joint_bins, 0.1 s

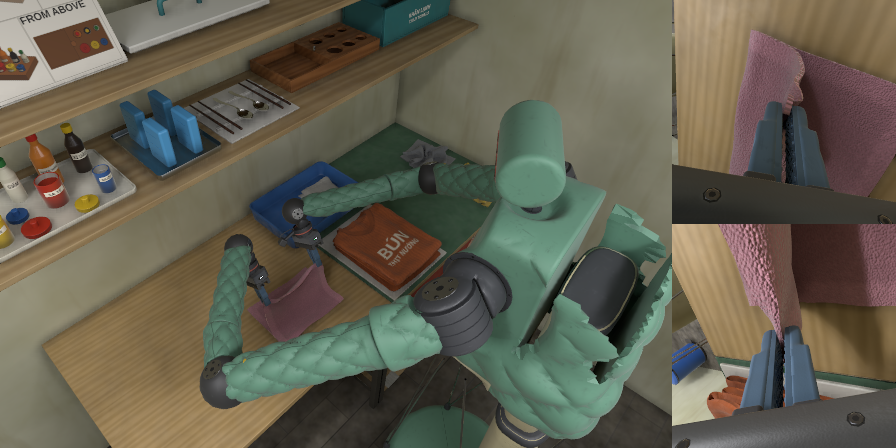R joints 54 24 -73 89 84 -101 -22, 673 -2 116, -49 5 -87, 86 -8 -50, 4. L joints 55 41 -74 91 84 -104 -46, 694 231 115, -49 4 -87, 86 -8 -50, 5. Torso joints 872. Base. Camera -99 831 1440, 45 -55 -71, -77 -64 0

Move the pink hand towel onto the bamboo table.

128 123 127 113 131 126 118 2 129 121 125 113 130 126 121 9 129 128 128 128
